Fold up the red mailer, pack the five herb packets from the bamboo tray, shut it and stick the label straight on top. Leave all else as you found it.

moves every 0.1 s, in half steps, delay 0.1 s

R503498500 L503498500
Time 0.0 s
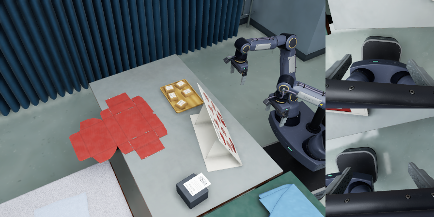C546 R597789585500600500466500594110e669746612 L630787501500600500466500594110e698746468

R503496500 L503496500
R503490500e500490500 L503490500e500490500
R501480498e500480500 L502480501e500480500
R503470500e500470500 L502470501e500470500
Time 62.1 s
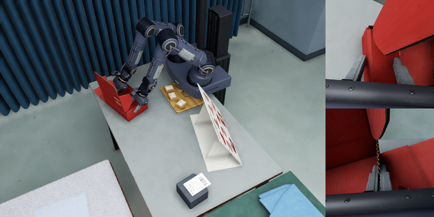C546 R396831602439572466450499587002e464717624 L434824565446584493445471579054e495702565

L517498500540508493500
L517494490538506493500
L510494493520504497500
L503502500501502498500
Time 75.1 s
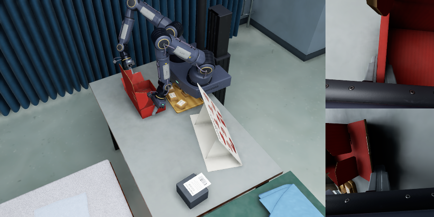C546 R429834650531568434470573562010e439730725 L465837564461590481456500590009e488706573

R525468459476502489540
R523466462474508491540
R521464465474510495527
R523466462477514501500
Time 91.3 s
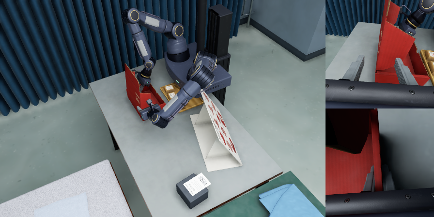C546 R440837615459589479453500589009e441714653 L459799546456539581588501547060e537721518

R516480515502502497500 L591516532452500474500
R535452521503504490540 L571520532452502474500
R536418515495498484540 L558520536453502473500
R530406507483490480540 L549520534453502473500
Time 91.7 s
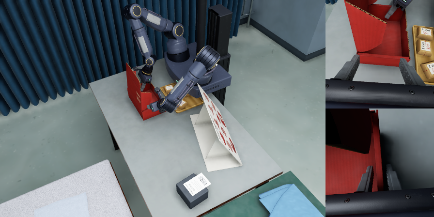C546 R445827617465591479454503589039e447703659 L475803552467572561589502546080e543701532

R521420505471484476530 L540518530457502478500
R514444505465482474500 L532516524463502480500
R510462507463484475500 L522512517474500485500
R507474508467484478500 L512506511484500491500
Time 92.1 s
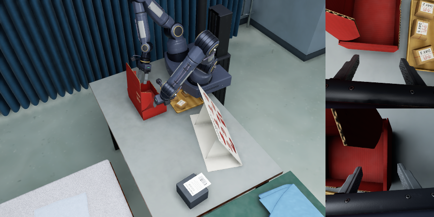C546 R448815618482589457448528580069e451695678 L482807557478588541589502545080e542693541

R504484505478488486500 L508502506
R502490504489494492500
R503494500495498496500
hold
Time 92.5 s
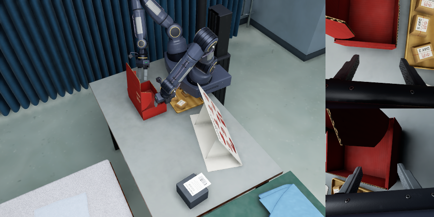C546 R449812619493583444446544572069e448699697 L483807557480591537589502545080e541691544

hold
hold
R500500503
hold
L502500501
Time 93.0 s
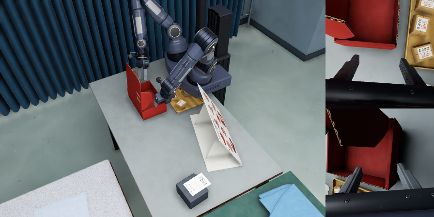C546 R449812619493583444446544572069e448700697 L483807557480591537589502545080e541691544

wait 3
R500500500
R497500500 L499500502 B499501500
R494498501 L494500501 B497501500
R493498500 L490498500 B495502500
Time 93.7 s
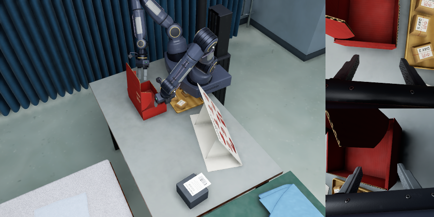C546 R449812619493583444446544572069e448700697 L483808557480591537589502545080e541692543

R488498499 L487498500 B493503500
R483500500 L486498499 B492504500
R480500500 L481500499 B490504499
R478498499 L478498499 B489505499
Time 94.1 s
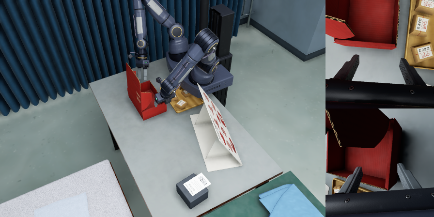C546 R449812619493583444446544572069e451699696 L483807557480591537589501545080e542692543

R476498499 L476498499 B488505500
R474498498 L474500498 B487506500
R471500499 L471500499 B486506500
R470498497 L471498499 B486506499
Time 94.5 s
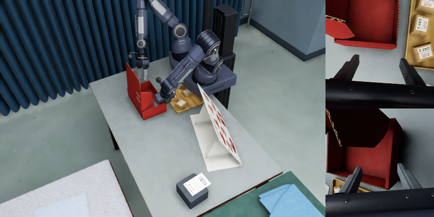C546 R449812619493583444446544572069e458699695 L483807557480591537590501545080e544694542

R471498499 L470498497 B485506499
R468498499 L468498499 B485507500
R468500499 L471500499 B485507500
R467500498 L468500499 B485507500
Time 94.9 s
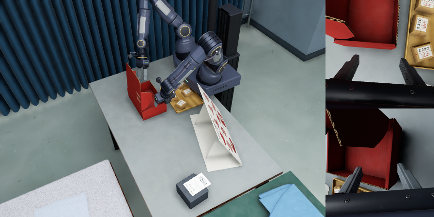C546 R449812619493583444446544572069e465698694 L482807557480591537589501545080e547696541

R471498499 L470498500 B485506499
R471498499 L471498499 B485506499
R473500500 L473498500 B486506500
R476500499 L476498499 B488506500
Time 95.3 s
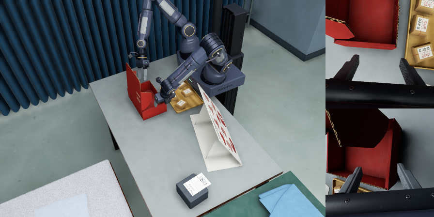C546 R449812619493583444446544572069e471699692 L483807557480591537590501544080e549698541

R476498499 L475498497 B489505500
R477498498e500502487 L478500499 B489505499
R483498500e500502487 L484498501 B490504500
R486498499e497502490 L486498499 B492503500
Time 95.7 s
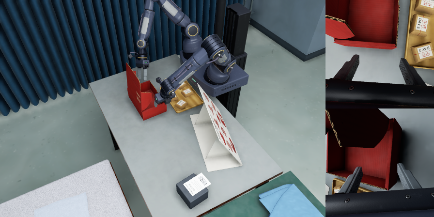C546 R449812619493583444446544572069e476699691 L483807557480591537590502544080e551700541

R487500500e495502494 L487500500 B494502500
R490500500 L490500503 B496502500
L494498501 B497502500
hold
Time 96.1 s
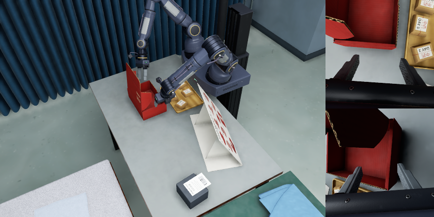C546 R449812619493583444446544572069e478699690 L483807557480591537590501544080e551700541

R500498503 L499498502
R496498505 L496498505 B499501500
R492500507 L494500505 B498503500
R492498507 L494498505 B497504500
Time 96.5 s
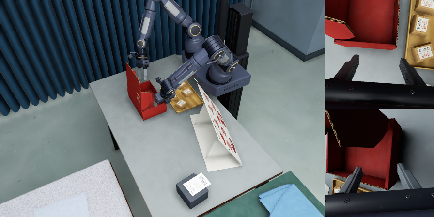C546 R449812619493583444446544572069e478699690 L482807558480591537590502544080e551700541

R490498507 L491498506 B496506500
R486498509 L487500510 B495507501
R486500509 L484500511 B495508501
R484500511 L482498511 B494508501
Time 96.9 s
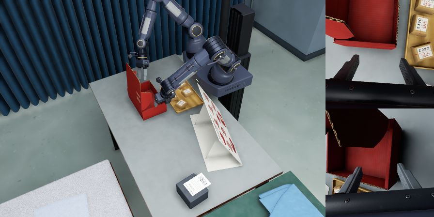C546 R449812619493583444446544572069e480700689 L483808557480591537590501545080e552701540

R480498513 L479498512 B493509501
R478498516 L479498515 B492511501
R475498517 L475498517e473504513 B492512501
R475498517 L474498515 B492512501
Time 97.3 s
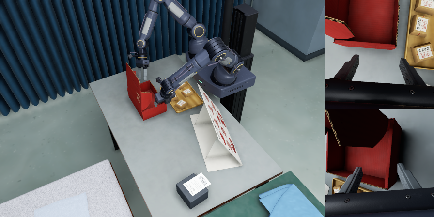C546 R449812619493583444446544572069e485701687 L483807557480591537589501545080e553702538

R472498517 L472498517 B491513501
R472500517 L472500517 B491513501
R474498518 L472500517 B491513501
R471498519 L469498519 B490514501
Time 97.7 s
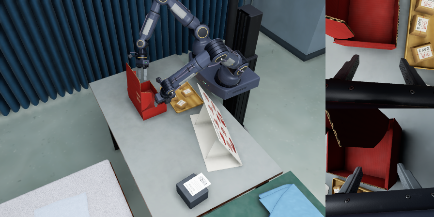C546 R448812619494583444446544572069e489702684 L482807557480591537589502545080e554703537

R471498519 L471498519 B490514501
R471500519 L472498517500502500500 B490514501
R471500519500502500500 L472500517 B490514501
R472500517 L470498517 B491514501
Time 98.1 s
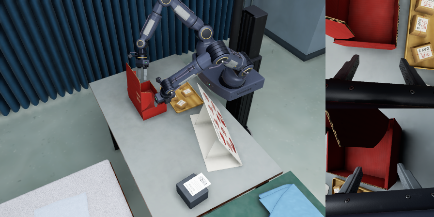C546 R449812619494583444446544572069e494704682 L483808557480591537590501545080e556706536

R474498518 L470498517 B491514501
R472498517 L472498517 B491513501
R475498517 L475498517 B491512501
R478498516 L476498515 B492511501
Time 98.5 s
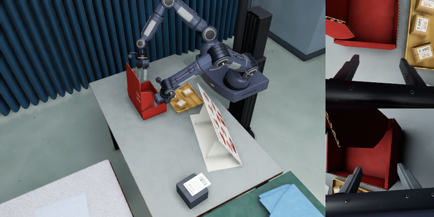C546 R449812619494583444446544572069e499705679 L482807558480591537589501545080e558708535

R478498513 L478500513 B492511501
R479498512 L479500512 B493510501
R483498512 L483498510 B494509501
R484498511 L484498511 B495508500
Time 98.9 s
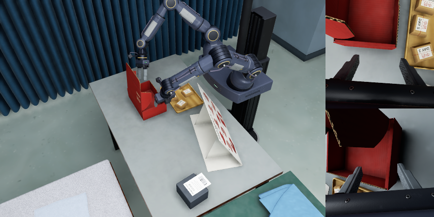C546 R449812619494583444446544572069e502707677 L482807557480591537589501545080e559709534

R487500510 L487500510 B495507500
R490498507 L490498507 B496506500
R494498505 L494498505 B497505501
R495498504 L495498504 B498503501
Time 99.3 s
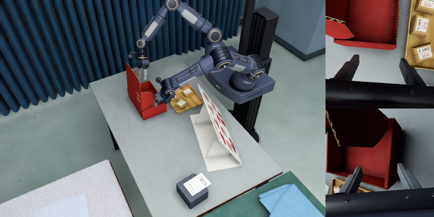C546 R449812619494583444446544571069e504708675 L483807557480591537589501545080e560710533

B498502500
L500498503
R502498501
hold
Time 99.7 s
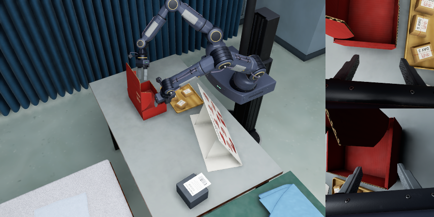C546 R449812619494583444446544572069e504708675 L483807558480591537589501545080e560711533

hold
hold
R546496472
R592494443
R615494429
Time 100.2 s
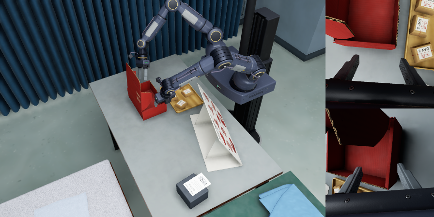C546 R455812615494583444446544571069e507705674 L483807558480591537589501545080e560711533

R611494431
R614494430
R610496435502498501500
R612502439509494504500
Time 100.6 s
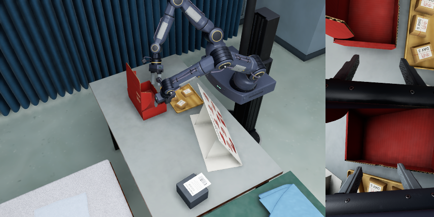C546 R478811600493583444446544572069e512699669 L483807558480591537589501545080e560711533

R613508445520490507500
R604514457529488511500
R585516473532486514500
R573518479534484515500e601478371
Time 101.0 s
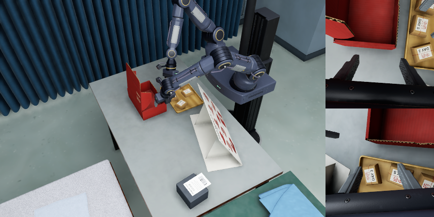C546 R499813589492590458438529573069e525691645 L483807557480591537589501545080e560711533

R572520484536482515500e617490373
R567518487536482515500e625500381
R543508492526488512500e593506425
R522504497514494508500e551506461
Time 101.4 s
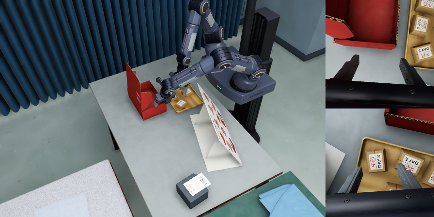C546 R512817586487597478429506570069e543690625 L483807557480591537589501545080e560711533

R508500499e519504484
Re504502495
hold
R502500501
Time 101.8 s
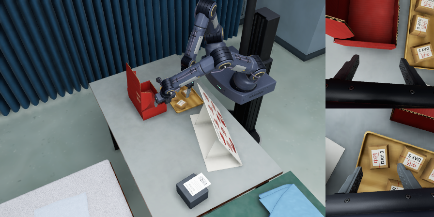C546 R514818585484597484427500568069e550691620 L483807557480591537589501545080e560711533

R500508500
R493540492
R488572486498500499500
R486588485
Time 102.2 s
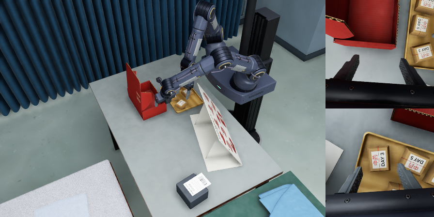C546 R513826583485597484427500568069e544697615 L483807557480591537589501545080e560711533

R488576486498500499471
R493548492
R498522499
R500504500
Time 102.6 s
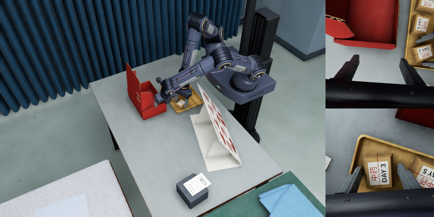C546 R511837581485597483427501568058e537705609 L483807557480591537589501545080e560711533

R502500501
hold
hold
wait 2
R500446503
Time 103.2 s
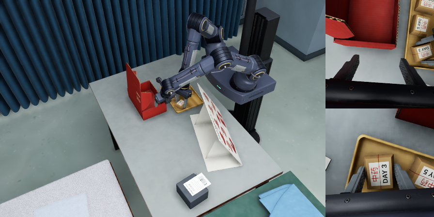C546 R511837581485597483427501568056e537706609 L483807557480591537589501545080e560711533

R496394505500502500500
R476376512500514500500
R451396523502528501500
R414432529500540500500
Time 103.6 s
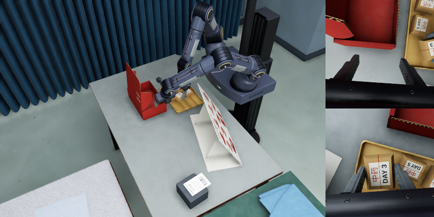C546 R506815584483597485434501575056e547692620 L483807557480591537589501545080e560711533

R390472528500544500500
R378496510500534500500
R375502484502520501500e444548468
R377512468e435562464
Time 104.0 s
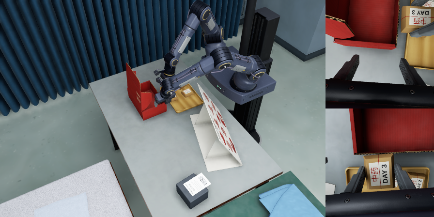C546 R481812586481598490454500589056e538697618 L483807557480591537589501545080e560711533

R385526460499502502500e428572466
R397552458e423586466
R413578460
R437598468
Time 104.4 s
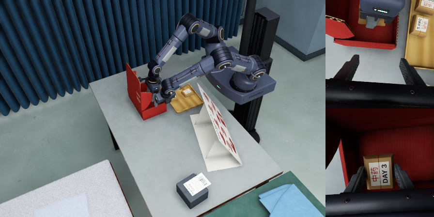C546 R460821579481598490455500589056e527709613 L483807557480591537589501545080e560711533

R459598477
R481568489
R495530496
hold
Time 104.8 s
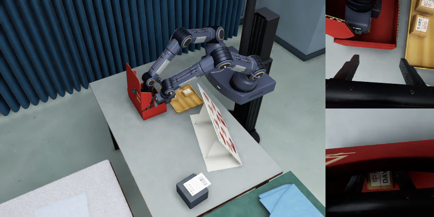C546 R452838575480597490455500589056e516728608 L483807557480591537589501545080e560710533

hold
hold
R502500501500500500513
hold
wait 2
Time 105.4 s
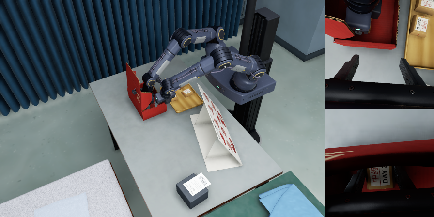C546 R453838575480597489455501589056e516728608 L483807557480591537589501545080e560711533

hold
hold
R502492501
R502464501
R506430505
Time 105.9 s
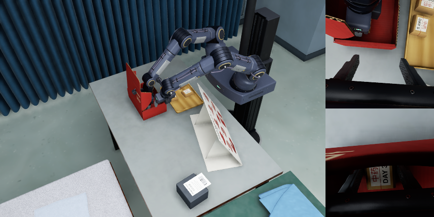C546 R453837575480597490455500589069e517726609 L483807557480591537589501545080e560711533

R536402522
R571394542
R597412564
R609444581501500498510e573404546
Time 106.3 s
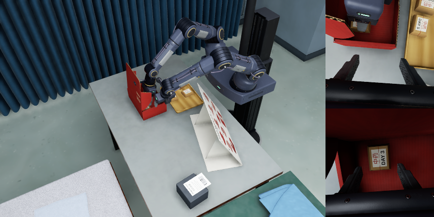C546 R462817580480597489455501589069e528705616 L483807557480591537589501545080e560711533

R616476589501502498500
R622496588501506498500
R619518568501514498500
R611530548501520498500
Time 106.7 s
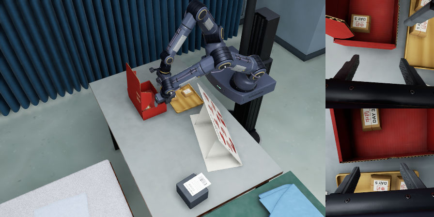C546 R487813597480597489458501591079e542692624 L483807557480591537589501545080e560711533

R578526526503516500500
R543516512502510501500
hold
hold
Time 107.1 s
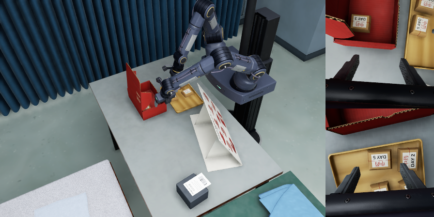C546 R501818602478597492467500594079e547691621 L483807557480591537589501545080e560711533

R502500501
hold
hold
hold
R494536498e475530487
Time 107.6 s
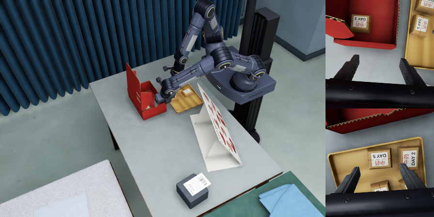C546 R501818602479597492467500594079e547691621 L483807557480591537589501545080e560711533

R489572494
R485588494501502498500
R485574494500500500471
R491550498
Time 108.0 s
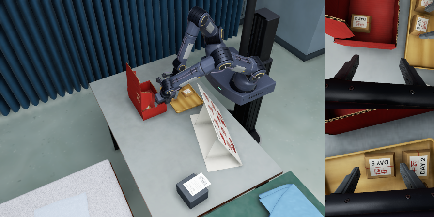C546 R498832600479598493468500595079e539700616 L483807557480591537589501545080e561711534

R497522500
R500504500498500499500
hold
hold
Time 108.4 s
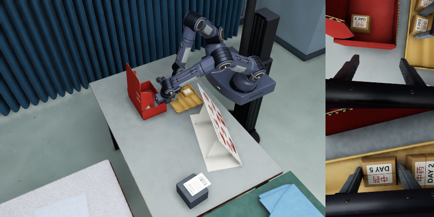C546 R497837600479598493467500595067e533706613 L483807557480591537589501545080e561711534

hold
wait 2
R500440500
R494382501500498500500
R472370501500490500500
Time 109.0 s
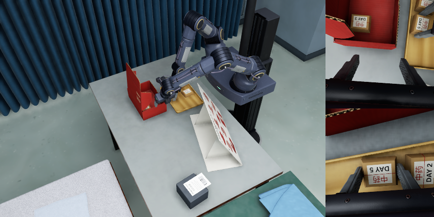C546 R497833600480598493467500594066e535702615 L483808557480591537589501545080e561711534

R437398501500482500500
R396444500500482500500
R367480501500488500500
R360506501502494501500
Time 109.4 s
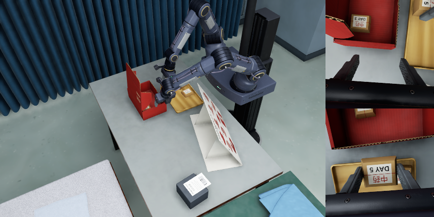C546 R481812600481598490457501590066e534695627 L483807557480591537589501545080e560711534

R361520496e414564486
R374546486e413584476
R392576477e414602471
R422600474e425608470
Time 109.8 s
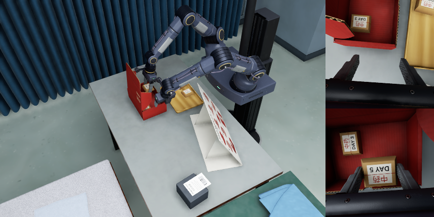C546 R452819599481598491455500589066e516711624 L483807557480591537589501545080e561711534

R448608476e440604473
R476576485e465570484
R495534494e486532492
R501504498e497508498
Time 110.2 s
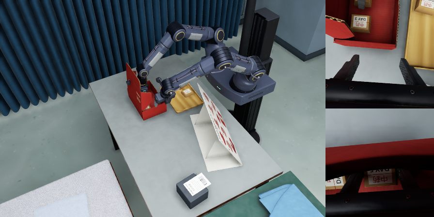C546 R442837595481598491455500589066e507726620 L483808557480591537589501545080e561711534

Re498506499
hold
hold
R502498501500500500514
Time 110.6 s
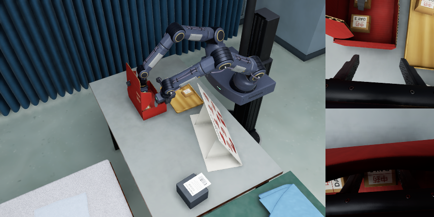C546 R442838595480598490455500589066e507726620 L483807557480591537589501545080e561711534

hold
hold
hold
R503494500
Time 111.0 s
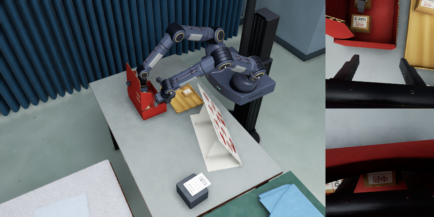C546 R442838595481598490455500589080e507726620 L483807557480591537589501545080e561711534

R502466501
R508432503
R535406516
R570400530
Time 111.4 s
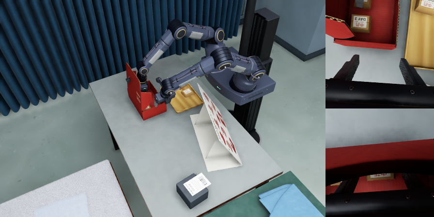C546 R445826596480598490455500589080e512716623 L483807557480591537589501545080e561711534

R601414528e578400526
R621442518500500500490e584418515
R636468508e585434506
R644488504501500498500e584448500
